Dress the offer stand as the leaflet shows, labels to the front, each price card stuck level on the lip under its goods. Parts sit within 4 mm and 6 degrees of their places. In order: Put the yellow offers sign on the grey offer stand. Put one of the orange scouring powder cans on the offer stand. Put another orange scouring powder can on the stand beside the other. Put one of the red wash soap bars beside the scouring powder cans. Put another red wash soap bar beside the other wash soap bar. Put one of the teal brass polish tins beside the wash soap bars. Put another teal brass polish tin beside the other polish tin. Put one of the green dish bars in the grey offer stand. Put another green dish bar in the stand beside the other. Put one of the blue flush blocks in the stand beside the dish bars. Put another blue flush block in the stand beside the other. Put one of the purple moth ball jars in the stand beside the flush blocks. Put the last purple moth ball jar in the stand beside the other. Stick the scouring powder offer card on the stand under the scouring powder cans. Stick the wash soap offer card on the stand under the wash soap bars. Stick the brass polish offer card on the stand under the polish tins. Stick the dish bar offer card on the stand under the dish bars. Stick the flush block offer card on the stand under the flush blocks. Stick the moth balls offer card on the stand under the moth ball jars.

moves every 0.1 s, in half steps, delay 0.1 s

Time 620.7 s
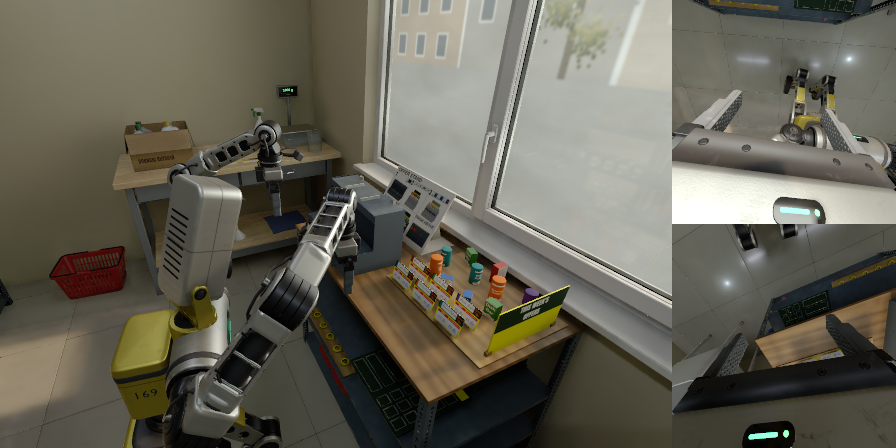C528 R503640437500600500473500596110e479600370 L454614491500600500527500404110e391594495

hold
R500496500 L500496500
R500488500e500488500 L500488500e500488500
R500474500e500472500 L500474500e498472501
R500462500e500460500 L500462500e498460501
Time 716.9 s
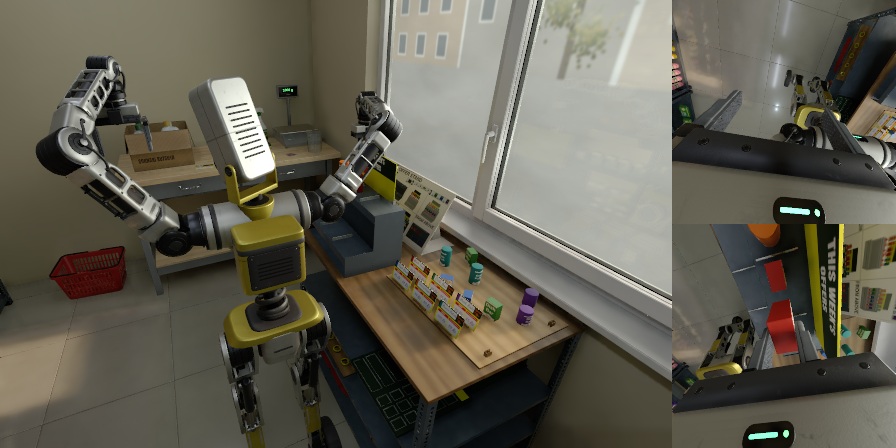C528 R528612601500600500592500538029e538566530 L351575497500600500591500542110e358555435

R505584487
R503574487
R503550492
R502524495
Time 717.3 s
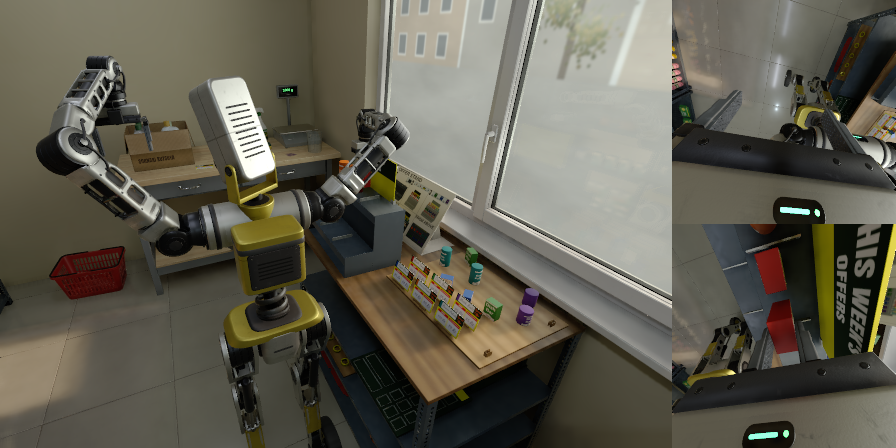C528 R529628599500600500592500538029e544570528 L352575498500600500591500542110e358555435

hold
R500498500
hold
R500502500
R501512502
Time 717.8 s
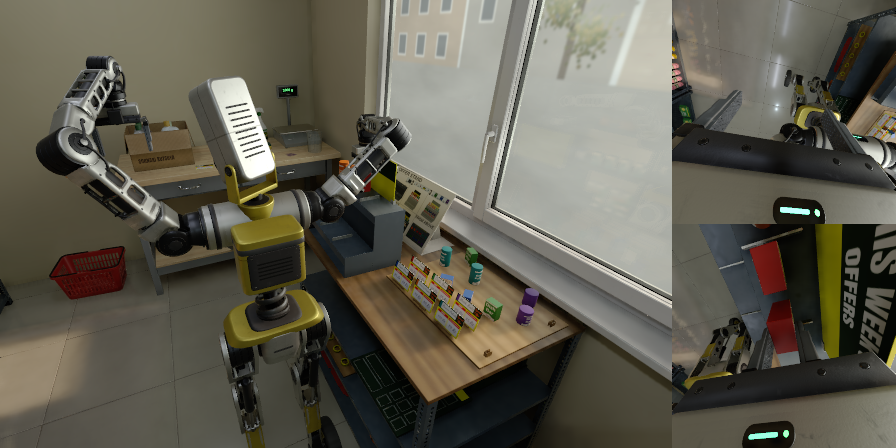C528 R529631598499600500592500538029e545571528 L351575498500600500591500542110e358555435

R499524503
R499530503499498498500
R498532501
R498524501500500500500
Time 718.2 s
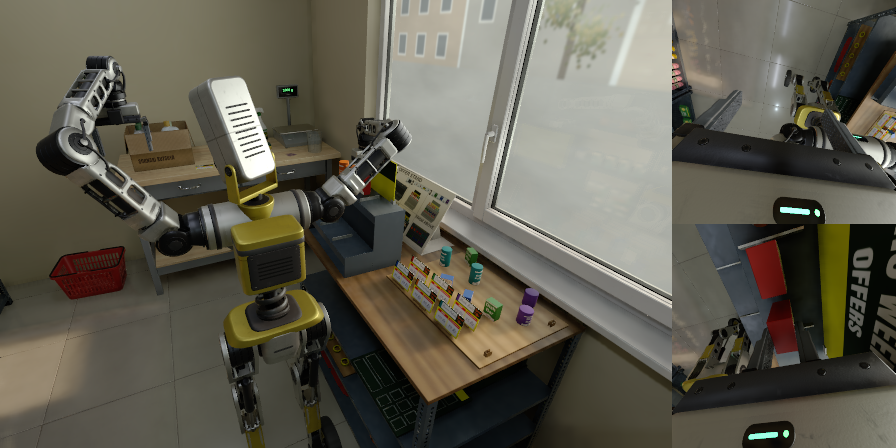C528 R529636599500600500592500539029e545572529 L351575498500600500591500542110e358555435

R500514500
hold
hold
hold
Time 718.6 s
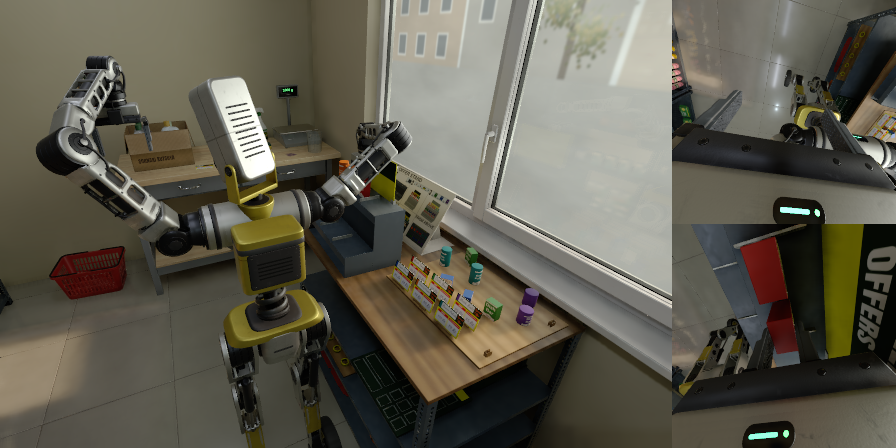C528 R529639599500600500592500539029e546573530 L351575498500600500591500542110e358555435

hold
R500502500500500500515
hold
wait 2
R500494500
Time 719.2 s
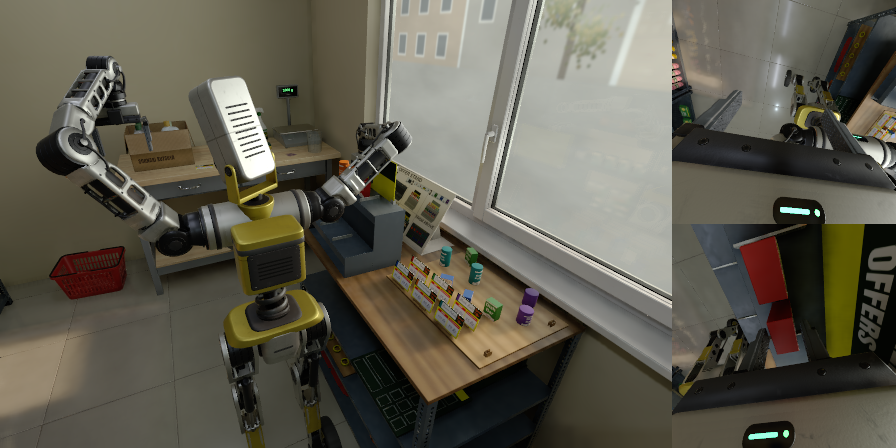C528 R529640599500600500592500539044e546573530 L351575498500600500591500542110e358555435

R500482500
R500466500
R500452500
R500450500
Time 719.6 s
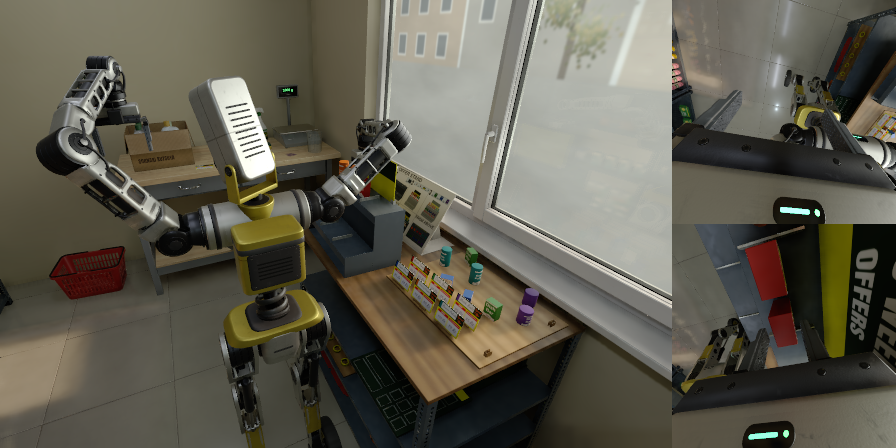C528 R529634599500600500592500539044e545572529 L351575498500600500591500542110e358555435

R497460499
R498476501
hold
hold
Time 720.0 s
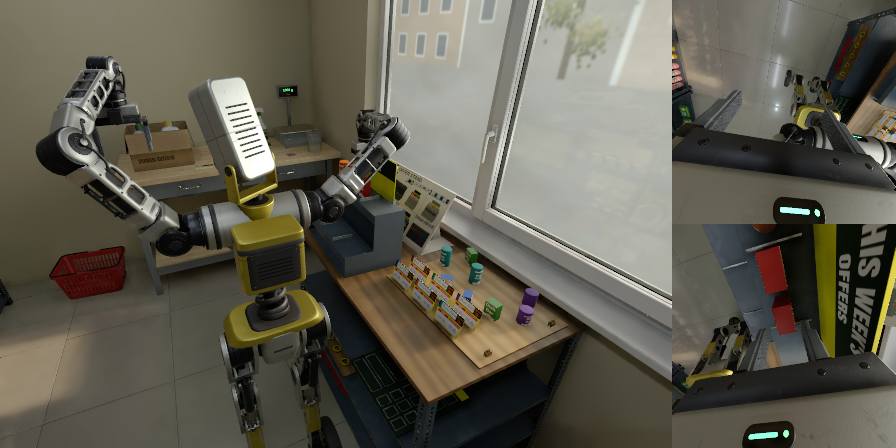C528 R529627599500600500592500539044e544570528 L351575498500600500591500542110e358555435

hold
hold
R500482500500498500524
R502460499497494499500
R503426496497490499500
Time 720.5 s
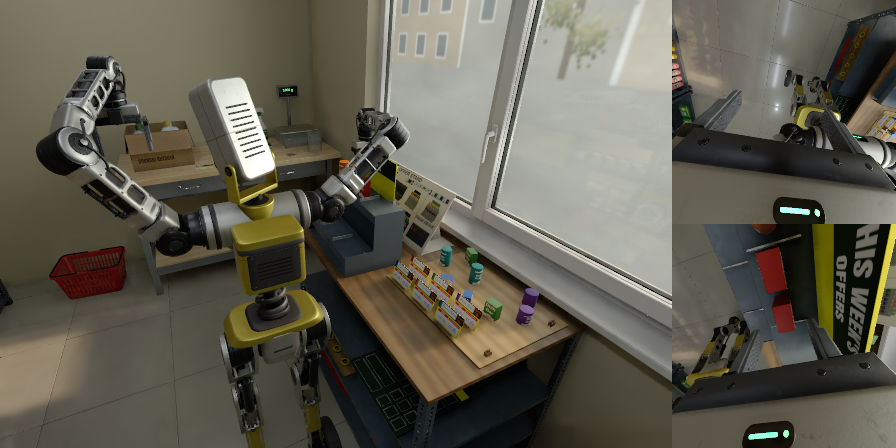C528 R529624599500600500592500540068e543570528 L351575498500600500591500542110e358555435

R508402494497486499500
R532396484496482497500
R562408472494480496500
R593438458496480497500
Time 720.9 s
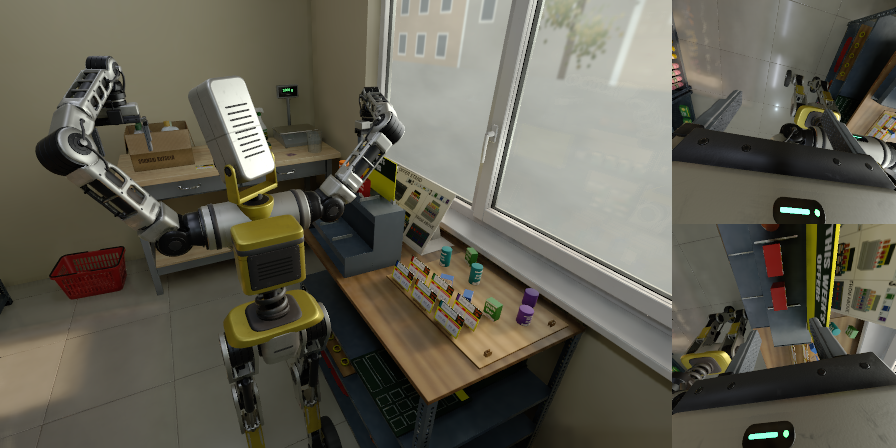C528 R534604596502600497586500550068e539566528 L351575498500600500591500542110e358555435

R611472450496480497500
R618500446496480496500
R617520449496480496500e535524467
R608548453496480496500e531520463
